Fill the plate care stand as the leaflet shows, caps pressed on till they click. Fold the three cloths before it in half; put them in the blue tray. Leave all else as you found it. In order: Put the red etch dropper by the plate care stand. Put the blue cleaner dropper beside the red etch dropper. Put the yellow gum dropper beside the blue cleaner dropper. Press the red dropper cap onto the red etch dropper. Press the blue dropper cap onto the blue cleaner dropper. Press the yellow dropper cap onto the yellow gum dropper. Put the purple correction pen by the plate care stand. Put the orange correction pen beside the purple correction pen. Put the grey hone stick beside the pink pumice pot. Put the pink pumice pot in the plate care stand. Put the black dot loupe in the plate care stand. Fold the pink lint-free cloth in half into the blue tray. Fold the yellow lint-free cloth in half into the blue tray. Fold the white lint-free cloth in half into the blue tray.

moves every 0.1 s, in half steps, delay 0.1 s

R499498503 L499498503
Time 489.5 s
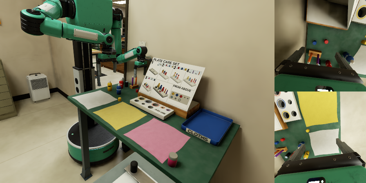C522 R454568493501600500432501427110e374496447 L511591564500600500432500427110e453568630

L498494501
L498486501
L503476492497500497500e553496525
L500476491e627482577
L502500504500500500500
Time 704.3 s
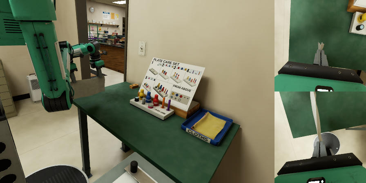C522 R404580474515598515571500429002e423568387 L439581507514598515571500430002e344549524

hold
hold
hold
hold
hold
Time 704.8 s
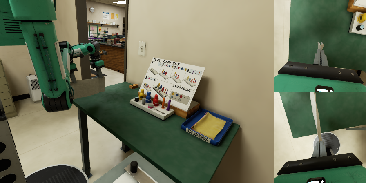C522 R404580474515598515571500429002e423568387 L439582507514598515571500430002e344549524

hold
hold
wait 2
B500500499
B504497492
B509492479
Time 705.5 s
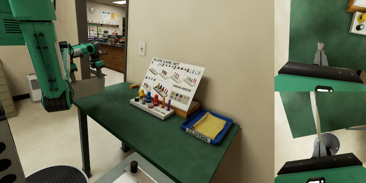C522 R405580474515598514570500429002e424568386 L440581506515598514570500429002e346549524

B515486464
B520480452
B524476441
B527473433
B529471429
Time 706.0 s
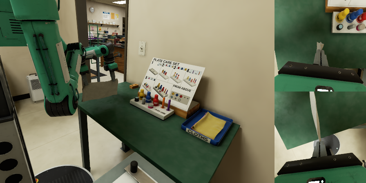C522 R429580465517598512558500418002e431568378 L469582492517598512558500418002e374549525

B529470428
B528471429
R497498497 B527473433
B525475439
B520480450
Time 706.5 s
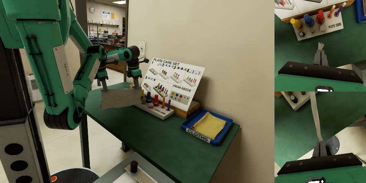C522 R463580444519598507534500406002e442568359 L508582459519598507535500406002e425549516

B515485462
B510491476
B505497489
B507502489
B516508476
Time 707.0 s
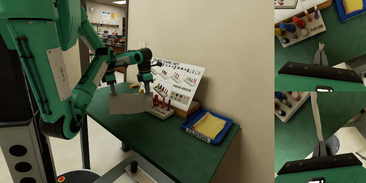C522 R474580433520598505524500403002e445568349 L521581443520598505524500403002e450549508

B527513460
B536516447
B542518438
B544519434
B542518437
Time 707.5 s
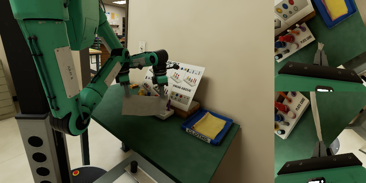C522 R499581431520598500503500400002e452568355 L546582431520598501504500400002e489549509

B537515445
B529512456
B519509472
B507504489
hold
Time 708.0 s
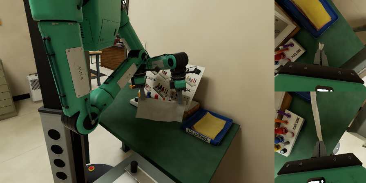C522 R514580426520598498490500401002e456568357 L560582420520598498490500401002e513549505

hold
hold
hold
hold
hold
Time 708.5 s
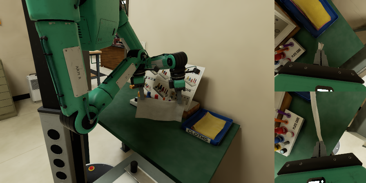C522 R513580426521598498490500401002e457568357 L560582420520598498490500400002e514549505

hold
hold
hold
hold
hold
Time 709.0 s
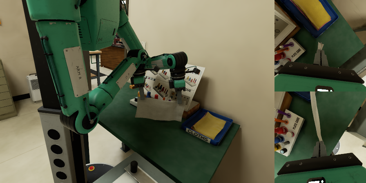C522 R513580426521598498490500401002e457568357 L559582420520598498490500400002e514549505

hold
hold
hold
hold
hold
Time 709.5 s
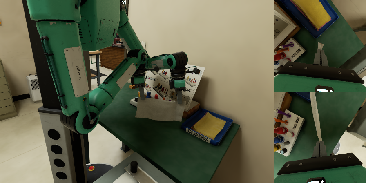C522 R513580426521598498490500401002e457568357 L560582420520598498490500400002e514549505

hold
hold
hold
hold
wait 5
R512498488499494498500 L514498496500494500500
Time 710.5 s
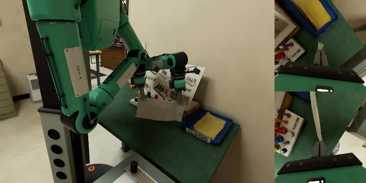C522 R513580426521598498490500401002e457568357 L560582420520598498490500400002e514549505

R528498474499488498500 L531498495499488498500
R544498461501482497500 L544498496501482497500
R553498457501478497500 L553498496501478497500
R560500453501474497500 L556498499500474496500
R562500453501470497500 L558498502500470496500
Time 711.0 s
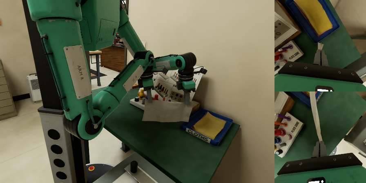C522 R523580418522597501506500400002e463567349 L571582420522598501506500400002e517549500

R564498456501468497500 L558498507500468496500
R566498457501468497500 L557498510500468496500
R572498459500468496500 L556498512500468496500
R573500463502468495500e551474448 L554498513501468497500e524486476
R573500467503468497500 L553500516501468497500
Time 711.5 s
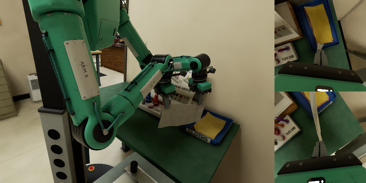C522 R543581407524597508535500406002e475562335 L587582422523597509535500406002e521547492

R573500472503470497500 L552500518500470496500
R571500477501472497500 L550500519502472495500
R572500481501472497500 L549500522503472497500
R574500484503474497500 L548500520501474497500
R576500488503476497500 L551500521501476497500
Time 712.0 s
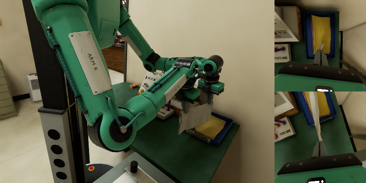C522 R563582400522596516560500420002e488555326 L602583427522596517559500420002e526544486

R572500494503478497500 L552500523503478497500
R572500499503482497500 L550502524503480497500
R570502504503486497500 L553502525503484497500
R568502509501488497500 L555502526501490497500
R566502514501494497500 L560500521501494497500
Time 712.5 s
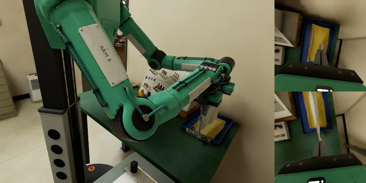C522 R584583399521595523573500432002e501548327 L617584433520595523573501432002e533538481

R561504519503498497500 L560502521503498497500
R558504522 L559502524
R554502524501500497500 L555502526501500497500
R548502524501502497500 L550500524500500496500
R543502522 L546500523502500495500
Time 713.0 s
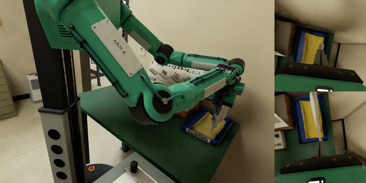C522 R602584406522594525574500433002e513541339 L635586440521595524574500433002e542527474

R535502519501500497500 L538500520
R528502514 L529500516
R520500511 L521500513
R513500510 L514498511502500499500
L505496506
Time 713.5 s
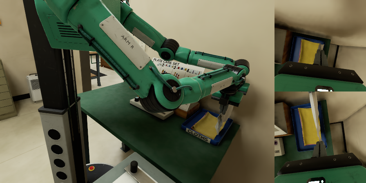C522 R610585410523594525574500433002e518538345 L643586444522594525574500433002e546521470

R498498501
hold
hold
L496498502
hold
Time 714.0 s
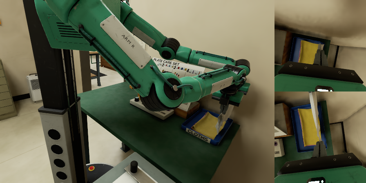C522 R611585410523594525574500433002e519537346 L643586445523594525574500433002e546520469

hold
hold
hold
R497496499502500499500
hold
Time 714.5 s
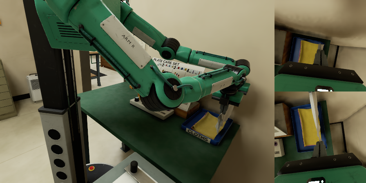C522 R611585410523594526574500433002e519537346 L643586445523594525574500433002e546520469

R496498500500500500500
hold
hold
hold
hold
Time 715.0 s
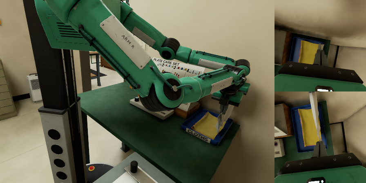C522 R611585411523594526574500433002e519538346 L643586445522594525574500433002e546520469

hold
hold
hold
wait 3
R498504496 L497504499
R499512494 L499512498
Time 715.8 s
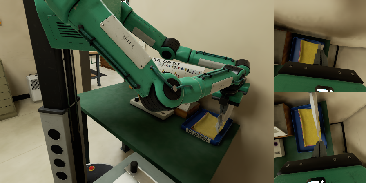C522 R611585410523594526574500433002e519538346 L643587445523594525574500433002e546520469

R498518495 L498518496
R496522495 L497520497
R493526499 L492524501
R491526504 L488524508
R486526508 L485524511
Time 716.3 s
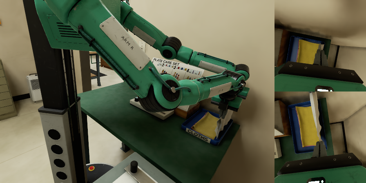C522 R611592410523594526574500433002e518539347 L643593444522594525574500433002e547518465

R483524512 L484524514
R482526513 L481522515
R480526513 L478524519
R477526517 L476524520
R475526518 L476524520
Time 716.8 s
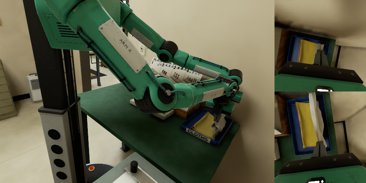C522 R606600414523594526574500433002e514542349 L639601448523594525574500433002e543525470

R475528518 L476526520e491514519
R475528518 L475526522
R474526520 L475524522
R474524520 L475524522
R475520518 L477520521
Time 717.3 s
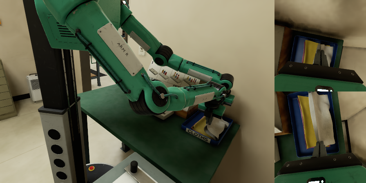C522 R601607419523594526574500433002e511545352 L633609453523594525574500433002e538532478

R475520518 L476518520
R473518519 L476518520
R473518519 L476518520
R475516518 L477516521
R479514516 L478514519
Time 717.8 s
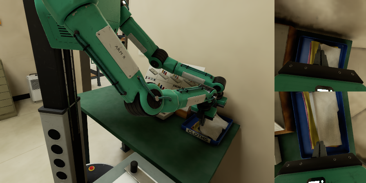C522 R595613424523594526574500433002e507548355 L627614459523594525574500433002e533538484

R482512513 L482510514
R484508509 L487506510
R491504504 L494502505
L496500502
hold
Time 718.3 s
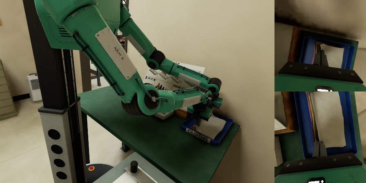C522 R592615427523594526574500433002e506549356 L624616461522594525574500433002e531540487

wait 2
R495496498500500500510 L497496499500500500510
R495496498500500500524 L497494499500500500524
R497494499
R498494501500500500514 L497494499501500497514
R498494501 L497494499
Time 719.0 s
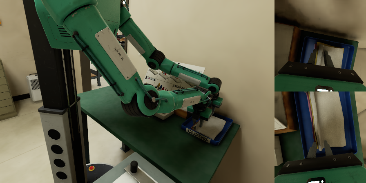C522 R592615426523594526574500433026e506549356 L625616461522594525574500433026e531540487

R497494499500500500510 L497494499500500500510
R497494499 L497494499
L497494499
R497496499
L497496499
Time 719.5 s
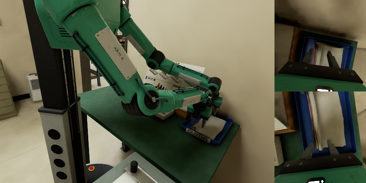C522 R592614427523594526574500433050e506549356 L625615461523594525574500433050e531540488

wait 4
L497496499
hold
L497496499
hold
hold
R499500498504500505496 L497500499504500505496
R497502499508500507492 L497502499509500509492
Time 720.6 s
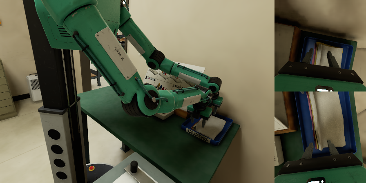C522 R592614427523594526574501433048e506549356 L625615461522594526574501433050e532539486

R496502500509500511500 L496502500509500511500
R494504501512500512495 L495502502512500512495
R492504506512500512500 L491502504512500512500
R490502507511500510495 L487500506511500510495
R490498507509500509500 L486500508509500509500
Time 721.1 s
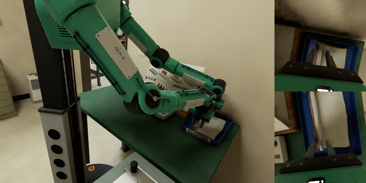C522 R591616428512593535573516434032e507548357 L624617462512593535573516434032e536534478

R488498508509500509496 L488496508509500509496
R488498508508500507500 L488496508508500507500
R488500508 L487500506504500505500
R488502508 L488500508
R488502508 L486500508
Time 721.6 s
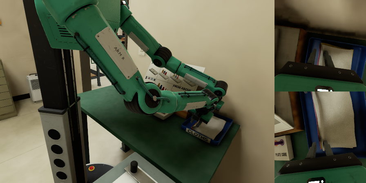C522 R589616429507591541572524435028e507548358 L622617464506591541572524435028e538533476

R492502506 L490502507
R495502502 L493502503
R496502500501500502500 L496498500
hold
hold
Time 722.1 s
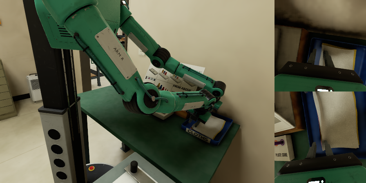C522 R587617431506591541572524435028e506549359 L620618465506591541572524435028e536534478

hold
hold
R499490498 L496490500
R499482498 L497482499
R499476498 L497476499
R497472499499500498506 L497470499500500500506
